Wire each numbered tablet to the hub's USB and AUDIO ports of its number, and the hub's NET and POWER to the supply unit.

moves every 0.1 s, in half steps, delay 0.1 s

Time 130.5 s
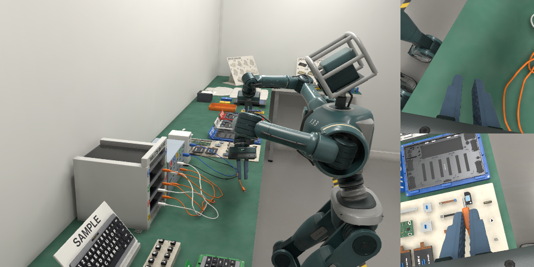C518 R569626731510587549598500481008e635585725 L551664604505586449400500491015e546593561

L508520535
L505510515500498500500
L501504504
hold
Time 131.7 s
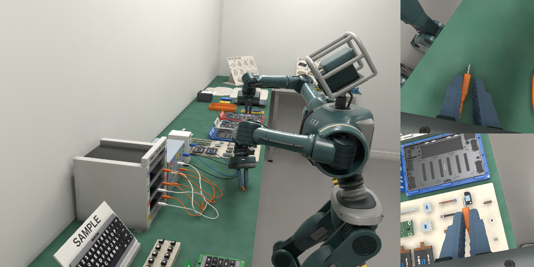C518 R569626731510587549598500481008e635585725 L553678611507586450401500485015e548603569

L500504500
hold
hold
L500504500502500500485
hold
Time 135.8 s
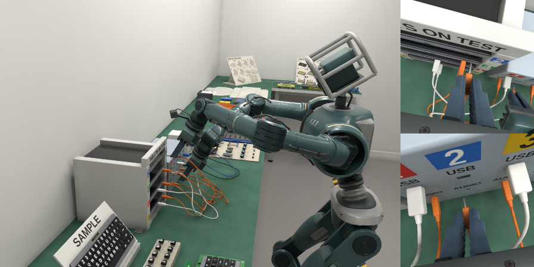C518 R488667607451586509519500598008e563598655 L481628570450586509518500598008e553583505

hold
L500500500
hold
R501500504 L498500498
R499502508500502502500 L497500494500502500500
R496502509501502504500 L493502493
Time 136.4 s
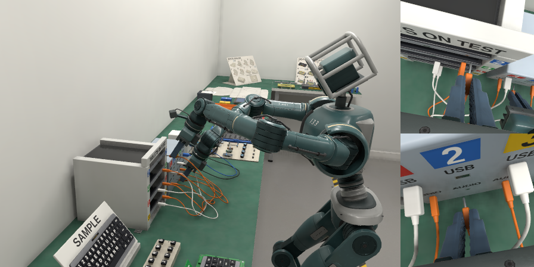C518 R488668607451587509519500598008e563598655 L480627570450586510519500598008e553583505

R494502509501502504500 L489502494500502500500
R488502510501502504500 L487502496
R483502507 L484500501
R480502504 L478500504
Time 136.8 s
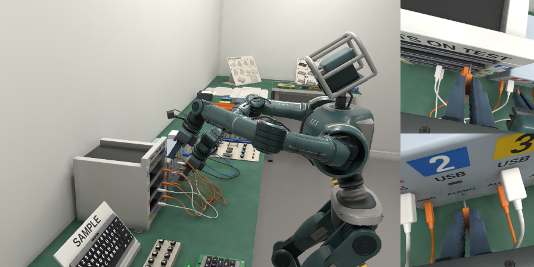C518 R487668610448585511521500598008e563598656 L478628568450586510520500598008e553584505

R475500507500500502500 L475500507500500502500
R469500508 L471502507
R469500508 L471502507
R469500508 L475502507
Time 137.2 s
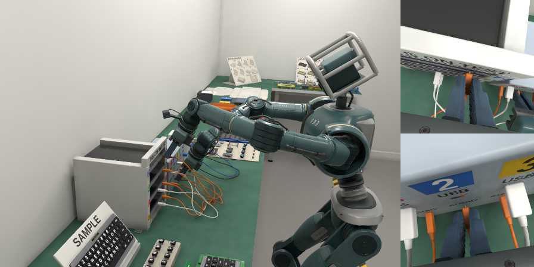C518 R483668610449585511521500598008e563601653 L474628569451586510520500598008e551584508

L474502505
R483500505 L482502503
R496500503499498504500 L494502501501502504500
R502500502 L500500500e506492491
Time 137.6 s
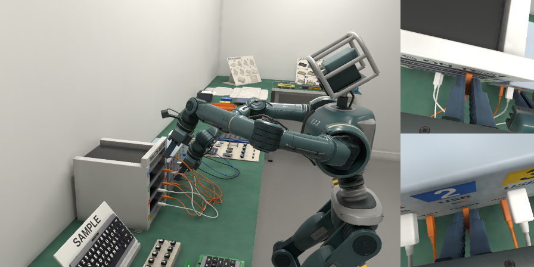C518 R482668610450586511521500598008e563602653 L474628569452587510520500598008e551584509

R502500502500500502500 L500500500502500502500
L500500500
hold
hold
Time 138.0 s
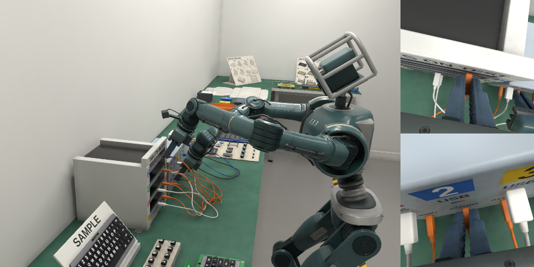C518 R483668610448585510520501598008e563600654 L474628569451586511520500598008e551583508

R500500502500502500510 L500500500500500500510
hold
hold
hold
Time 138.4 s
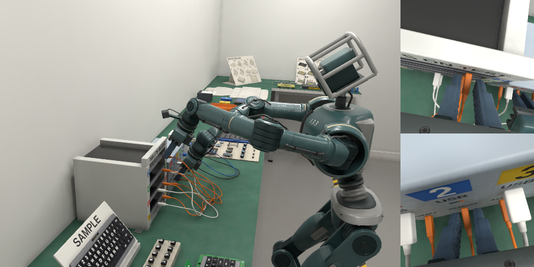C518 R483668611448585510521501598018e563601654 L474628569451586511520500598018e552583508

R504496499 L502498500
R508488499 L506492499
R518476497500502500522 L515484495500500500522
R532464496500508500500 L529478491
R550454497500516498500e508448511 L546476484
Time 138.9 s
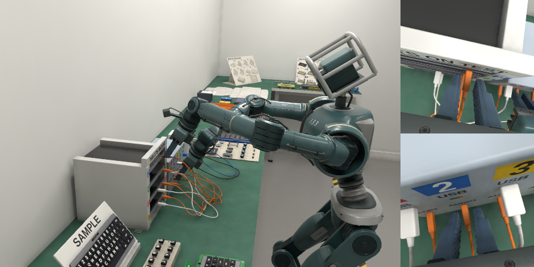C518 R485665610449585511521501598022e563598656 L476626569451586511520500598018e552583506

R565446500500524498500 L559478475
R575442501500530498500 L570484471
R582444502500536498500 L579490467498500498500
R584444501502538498500 L583494465
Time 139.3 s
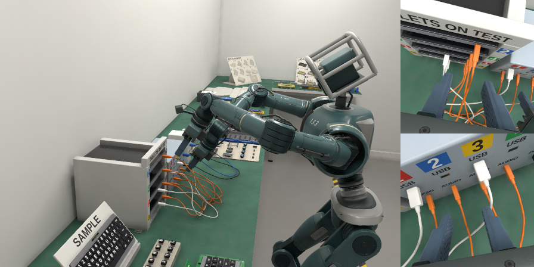C518 R498654610452586518537501593040e566586659 L488621564451586511520499598040e559581497

R586444501501538496500 L583496465e545502445
R581448500499536496500 L575498466e542502454
R573454501500532498500 L564498472500498498500
R557464502500524498500 L549500479
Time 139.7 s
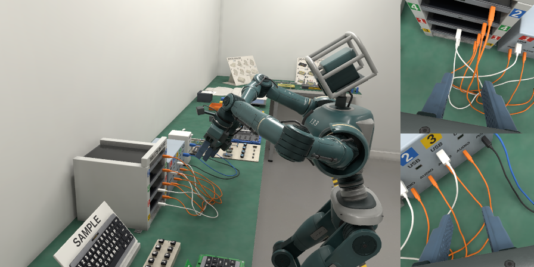C518 R516642610460586531561500579040e570575659 L506620557451586510520500598040e568581485

R539476501500516498500 L532500486
R520486500500510498500 L517500493
hold
L500500500
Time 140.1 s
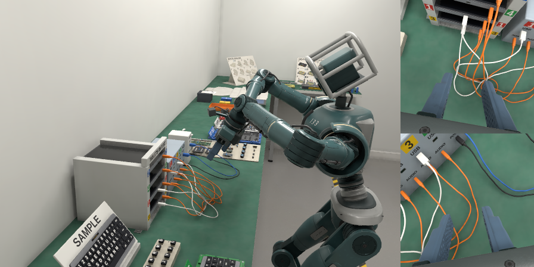C518 R526636611465587535571500570040e572571659 L514620553451587510520500598040e572583481

hold
hold
hold
B499498502
B499495504
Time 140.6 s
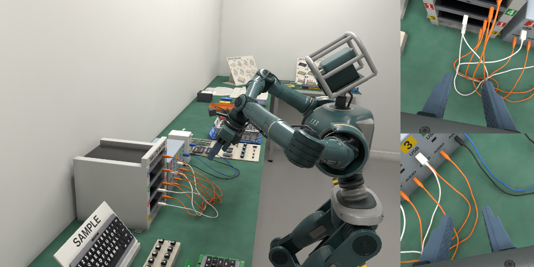C518 R526636611465587536571500570040e572571659 L514620553451587510520500598040e572583481

B498492506
B497490508
B497488510
B497485512
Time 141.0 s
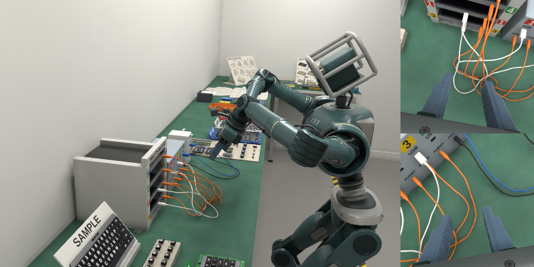C518 R527636611465587535570500571040e572571660 L516620554451587509518500598040e576583483

B496483514
B495481516
B494478517
B494476519
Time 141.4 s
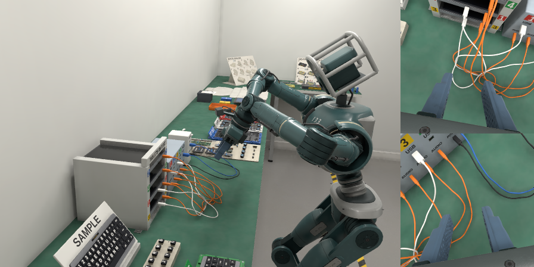C518 R529636613463587533567500574040e572571664 L521620556451587507514500599040e583583487

B494475520
B493473522
B493471524
B492469525
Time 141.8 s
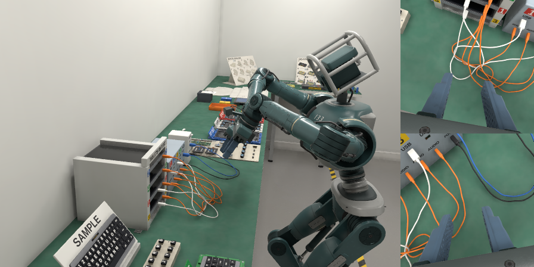C518 R533636617461587531562500578040e573571670 L528620559451587504508500600040e595583494

B492467526
B492466527
B492465529
B491464529
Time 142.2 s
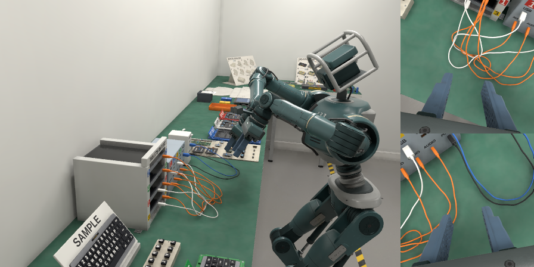C518 R537636622459587528556500583040e572571678 L537620563450587500499500600040e609583504

B491463530
B491462531
B491461531
R500500500 B491461532
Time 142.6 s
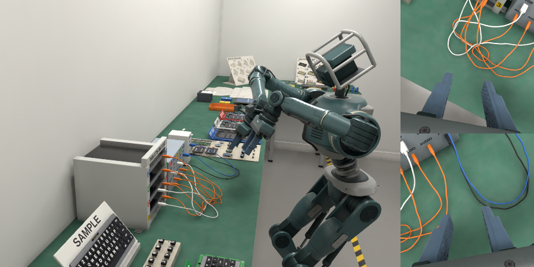C518 R541636627456587524548500588040e571571686 L547620569451587495490500600040e624583517

B491460532
B490460532
B490460532
B491461532
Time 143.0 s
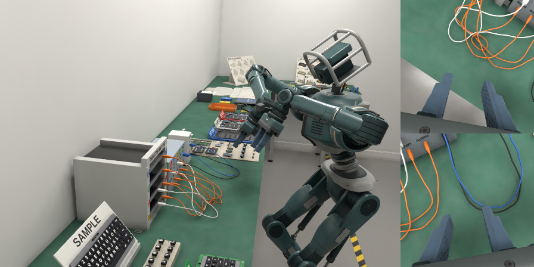C518 R545636634454587520539500592040e569571696 L557620576451587490480500598040e638583532

B491461532
B491461532
B491461531
B491462530
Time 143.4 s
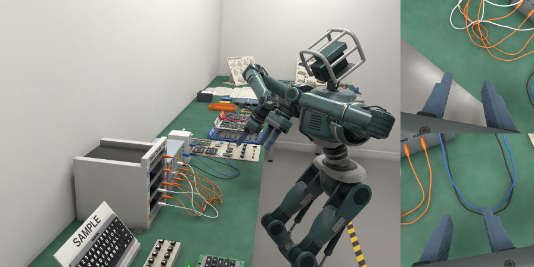C518 R549636640452587515530500596040e567571704 L566620584453587486471500596040e651583548

B491463529
B491465529
B492466528
B492467527
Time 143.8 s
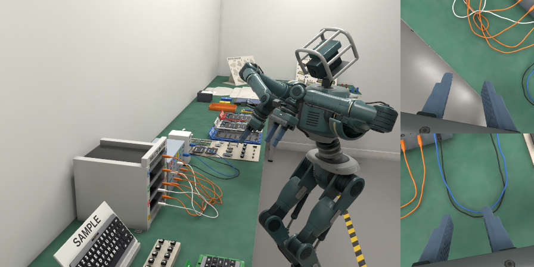C518 R551636647451587510521500598040e563571713 L573620593454587481462500593040e662583565

B492468526
B493470524
B493472523
B493474521
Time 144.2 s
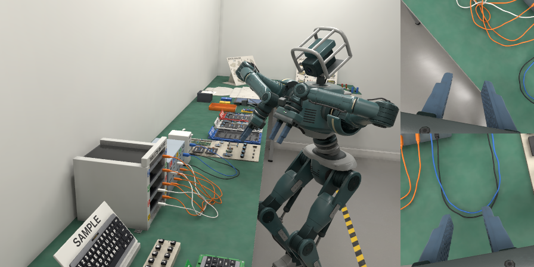C518 R553636653451587507513500599040e560571719 L579620601456587478455500589040e670583580

B494476520
B495478518
B495480516
B495482514
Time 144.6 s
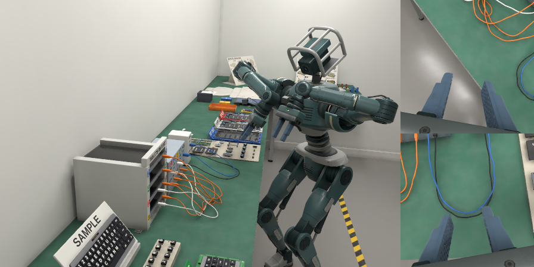C518 R554636658450587503507500600040e556571724 L583620607457587475449500586040e675583592

B496484513
B497486511
B497489509
B498492507
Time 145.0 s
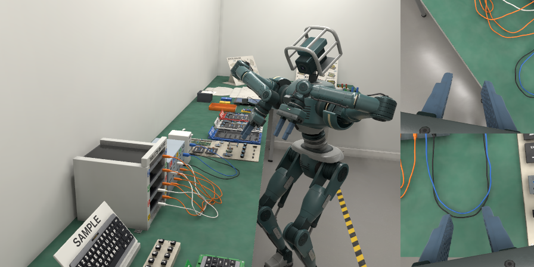C518 R555636661450587501503500600040e554571727 L586620612458587473446500584040e678583600

B498494505
hold
hold
hold
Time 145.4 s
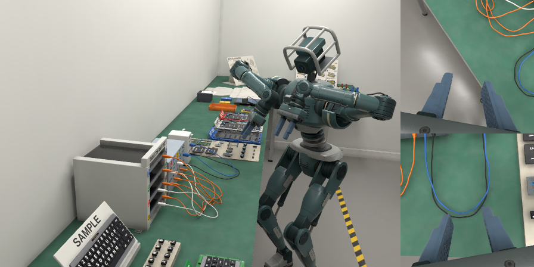C518 R555636662450587501501500600040e553571729 L587620613459587473445500583040e679583603

hold
hold
R494500511500504500478
R486500525500508500500 L502502500
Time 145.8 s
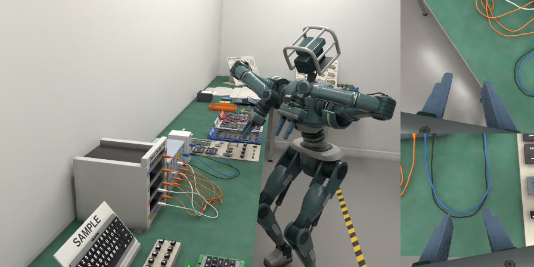C518 R555636662450587501501500600040e553571728 L587620613459587473445500583040e679583603

R476498547500516500500 L502502500500498500500
R465498567500524500500 L502502502
R456498583500528500500 L504502501500498500500
R452498594500532500500 L504504501500496500510
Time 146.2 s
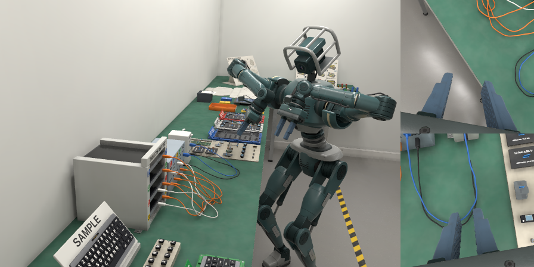C518 R550636672451587506513500599018e549570735 L587620613459587472444500583040e679583603

R450498596500534500500 L506504501
R450498596502534500500 L506504501500496500500
R450496596502532500500e481494577 L506504501500496500500
R450496596502532500500e486494578 L508506501500496500500
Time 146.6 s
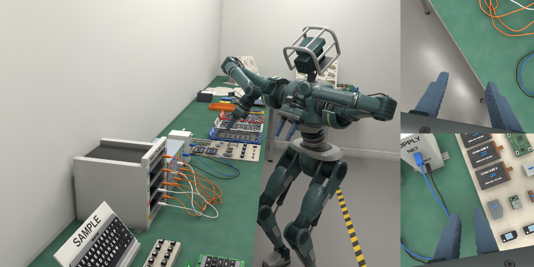C518 R539635693454587518537500593018e542569752 L588621613460587471442500581050e680583603

R452496596500534500500 L511506502500494500500
R452498596500534502500 L511508502500492500500
R452498596502532502500 L510508500500492500500
R452498594502532500500 L512508500500494500500
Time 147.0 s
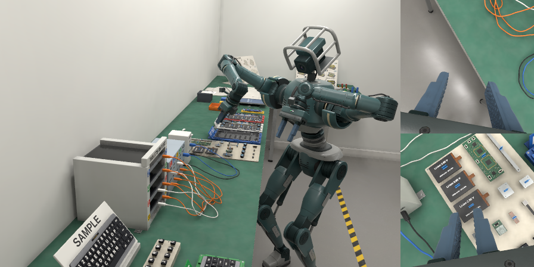C518 R528635714460587529559500581018e539569770 L590623614461587469438500579050e681584603

R452496594500534500500 L513510502500492500500
R452496596500534500500e507512574 L513510504500492500500
R452498596500534500500e510514569 L515510503500492500500
R452496594502532502500e510522565 L516510501500490500500
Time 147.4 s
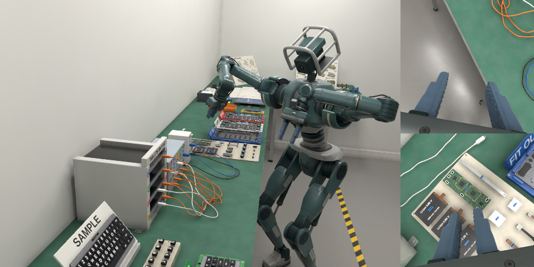C518 R517634735469587538577500563018e539572787 L593625614463587467434500575050e682585603

R452498594502532502500e511524561 L514512501500490500500
R452498594500532500500e514520556 L513510502500492500500
R454500594500532500500 L513510502500492500500
R455504591502534502500 L513508502500492500500
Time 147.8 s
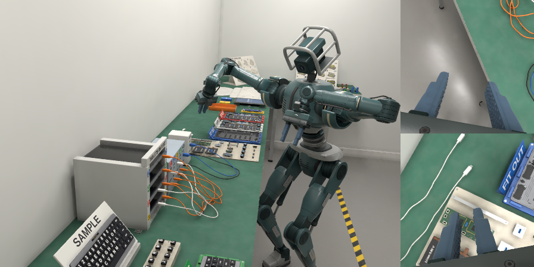C518 R506634756479587545591500542018e542577801 L596627615465587465429500570050e684586603

R456520585502532502500 L513508502500494500500
R460534580500532502500 L510508500500494500500
R463548576500532500500 L508508501500494498500
R464560571502532500500 L508506501500494498500
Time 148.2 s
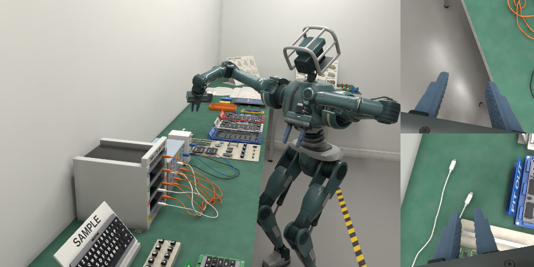C518 R496638775491587549598500518018e544583809 L599629615467587463425499566050e685587603

R464566570502532502500e493540507 L508506501500496500500
R466568569500532502500e493546507 L508506501500496500500
R466568569498530502500 L507504503500496500500
R465566567500530502500 L504502501
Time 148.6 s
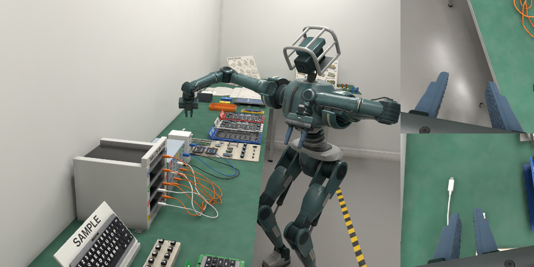C518 R488652791504587550600500493018e542592811 L601630615468587462423500564050e685587603

R468558561500528500500e485536484 L504502499500498500500
R475550551500524500500 L504504499
R482536536500516502500 L502502502500498500500
R487522521500510502500
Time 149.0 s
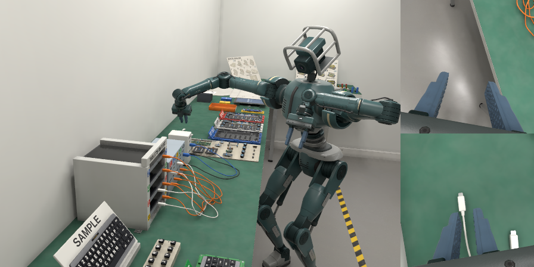C518 R482665804515587548596499471018e539599808 L602631616469587461422500562050e685587603

R494510509 L500500500
hold
hold
hold
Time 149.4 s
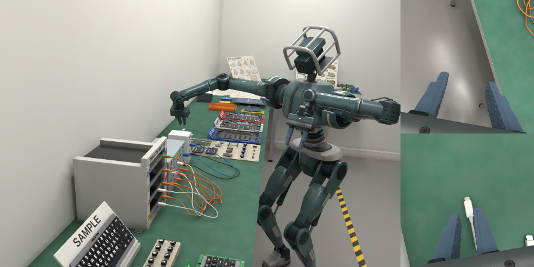C518 R480668807516587547594500467018e538601806 L602631616469587461421500562050e685587603

hold
R503514508
R505528515
R505536515500502500500 L500500500
R506538511
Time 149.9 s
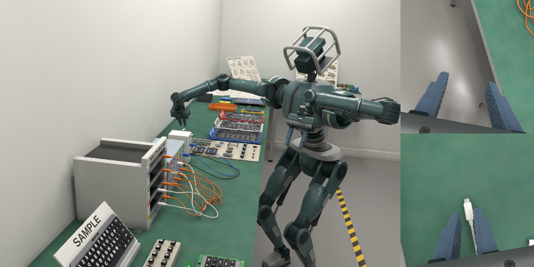C518 R480671809516587547594500467018e539602807 L602631616469587461421500562050e685587603

R503532506e498518500
R500524502e500516500
R500512500
hold
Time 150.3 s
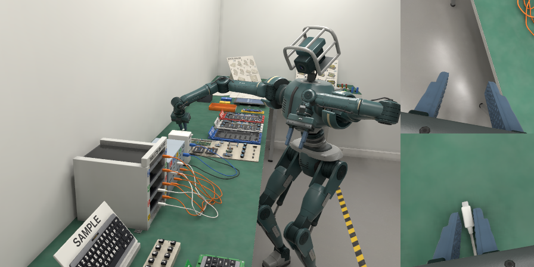C518 R481678810517587547594500466018e539605807 L602631616469587461421500562050e685587603

L500500500
hold
R500502500500500500482
hold
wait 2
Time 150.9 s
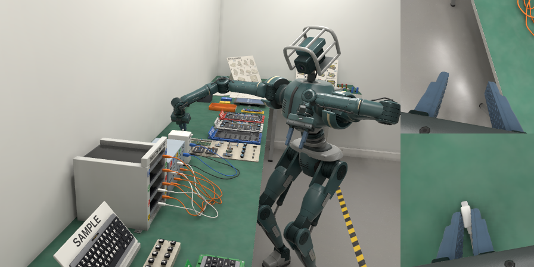C518 R481678810517587547594500466011e539605807 L602631616469587461421500562050e685587603

R500500500
R500496500500498500500
R498490498
R495478495502496502500
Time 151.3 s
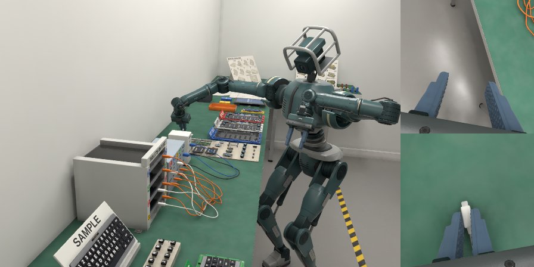C518 R481678810516587547594500467011e539605807 L602631616469587461421500562050e685587603

R492466491505492503500
R490454490505490503500
R490444488505488503500
R487434486507486503500
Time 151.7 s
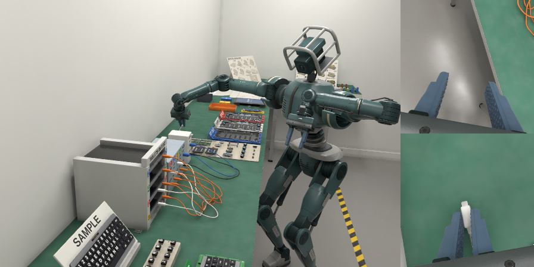C518 R479670808511585551596503473011e539603808 L602631616469587461421500562050e685587603

R483424483509484504500
R480412477509480506500
R479404475509476506500
R481402473511476506500
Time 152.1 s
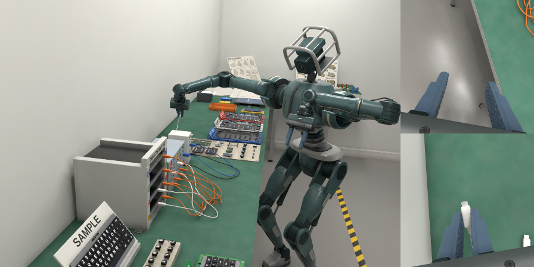C518 R475652804500582557599509487011e540597809 L602631616469587461421500562050e685587603

R481402471514474508500
R480402467514472508500e502462489
R479402465514472508500
R479404465514470510500
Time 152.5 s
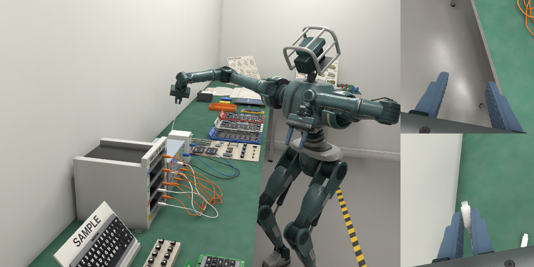C518 R471630797483576562599515509011e541590808 L602631616469587461421500562050e685587603

R481406463514470510500
R481406461514468510500
R480406459514468510500
R480406459514468510500
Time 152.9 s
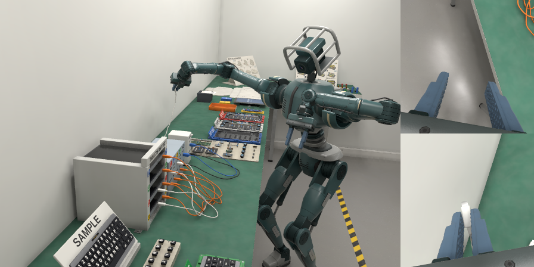C518 R467609789462568563592520534011e542583805 L602631616469587461421500562050e685587603

R480408459514468512500
R482408458514468512500
R482406456516468509500
R482406456516468509500e511462484
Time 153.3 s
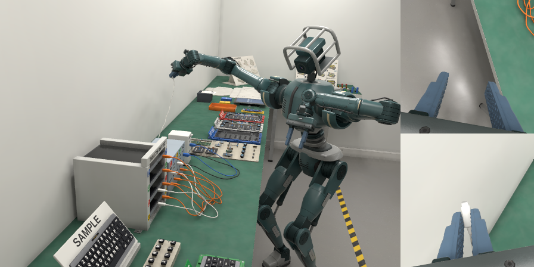C518 R463588780442557558579522557011e543576802 L602631616469587461421500562050e685587603

R482406456514468510500
R484406456514468510500
R484408456514466510500
R484406456514466512500
